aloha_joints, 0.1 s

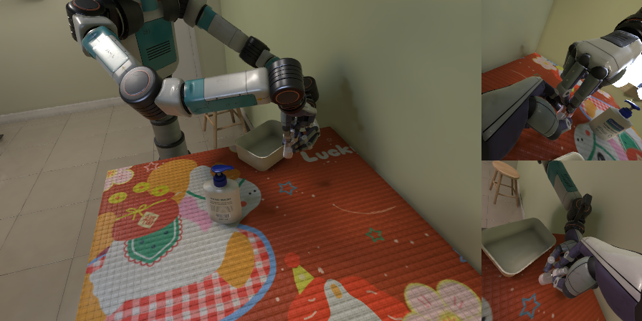R joints 71 23 -54 57 89 -84 -63, 632 -99 905, -1 -4 -100, 2 100 -4, 11, tips 15 34 122, 23 60 122, 6 60 122, -8 29 70, -16 31 61. L joints 58 16 -61 56 116 -40 6, 633 -94 872, -34 -85 -40, -94 34 6, 21, tips 15 -29 122, 23 -65 123, 6 -66 123, -8 -29 64, -17 -31 56. Torso joints 379. Camera 834 -674 1319, -42 64 -64, 86 51 -6
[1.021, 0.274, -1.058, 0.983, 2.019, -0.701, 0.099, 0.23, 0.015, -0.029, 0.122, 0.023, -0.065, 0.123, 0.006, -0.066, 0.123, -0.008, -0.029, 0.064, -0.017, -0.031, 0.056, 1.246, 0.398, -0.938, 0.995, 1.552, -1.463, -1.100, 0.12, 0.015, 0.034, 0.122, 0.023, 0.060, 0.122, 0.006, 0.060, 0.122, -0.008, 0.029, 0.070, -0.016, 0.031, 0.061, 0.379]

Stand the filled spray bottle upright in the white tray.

[1.020, 0.275, -1.058, 0.984, 2.019, -0.700, 0.099, 0.06, 0.019, -0.056, 0.111, 0.021, -0.049, 0.118, 0.005, -0.053, 0.117, -0.008, -0.029, 0.063, -0.016, -0.031, 0.057, 1.161, 0.516, -0.935, 1.290, 1.366, -1.256, -0.561, 0.00, 0.017, 0.055, 0.112, 0.021, 0.050, 0.120, 0.005, 0.052, 0.118, -0.008, 0.028, 0.066, -0.016, 0.030, 0.058, 0.379]
